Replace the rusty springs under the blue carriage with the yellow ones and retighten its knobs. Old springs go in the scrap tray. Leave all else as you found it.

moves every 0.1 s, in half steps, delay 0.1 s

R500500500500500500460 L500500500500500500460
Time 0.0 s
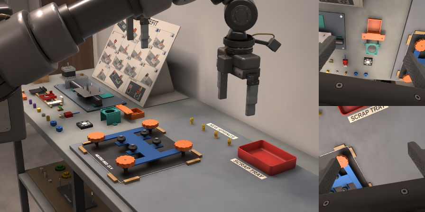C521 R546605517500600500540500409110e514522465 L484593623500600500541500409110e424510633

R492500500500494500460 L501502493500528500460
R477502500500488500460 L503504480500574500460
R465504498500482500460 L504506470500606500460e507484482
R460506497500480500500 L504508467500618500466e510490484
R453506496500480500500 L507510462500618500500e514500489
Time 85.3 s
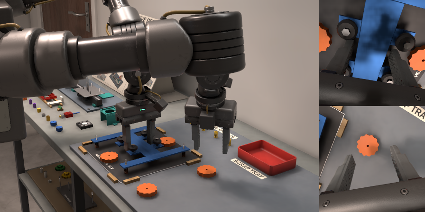C521 R532631513506598519595500470058e523549441 L488645544500600500415500448058e466535587

R500500500500500500468 L499500501500500500460
L499500501500500500460
L500500500500500500460
L500500500500500500460
L500498500500500500490
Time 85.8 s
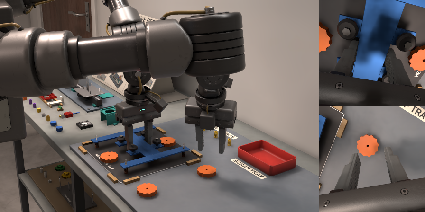C521 R532631513506598519595500470032e523549441 L488645544500600500415500448044e466535587

L500498500500500500490
L500498500500500500490
L500496500
L500492500
L499486499
L499480499
L500474500
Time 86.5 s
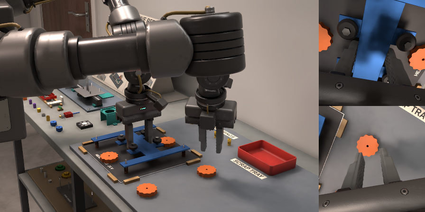C521 R532631513506598519595500470026e523549441 L488644544500600500415500448044e465534587

L499464501
L497446503
L493430510
L477432537
R496500504 L460446562e457450562
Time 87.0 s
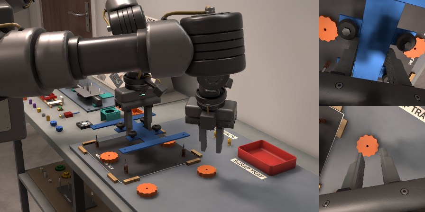C521 R532631513506598519595500470026e523549441 L487633545500600500415500448044e462526589

R487500521 L447470583e453464578
R474498542 L442488594e451478585
R461498563 L441498597e451488587
R452500576 L441498597e446490585
R447506583 L440500596e442492583
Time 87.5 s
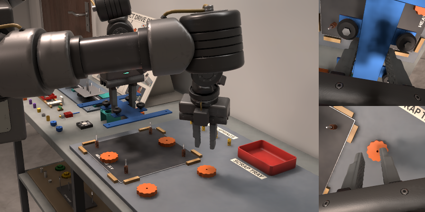C521 R529631518506598519595500470026e523549448 L477626562500600500415500448044e451518608

R447512580 L440500593e436508592
R460528562 L440498593e427520597
R476544538 L440498593e420532599
R489550517 L443498593e413534594
R496546504 L446498587
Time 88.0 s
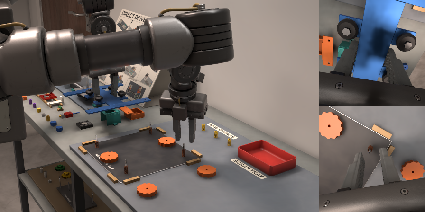C521 R517637537506598519595500470026e522552466 L460626589500600500415500448044e434521632

R500538497 L453500572e422526563
R500528497 L464498555e438528548
R501518499 L481498530e466522528
R500512500 Le487508510
R501508499
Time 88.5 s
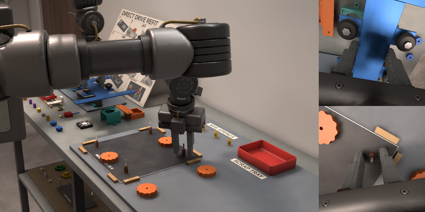C521 R517645538506598519595500470026e522558468 L450626605500600500415500448044e416528647

hold
hold
hold
hold
R500500500500500500481
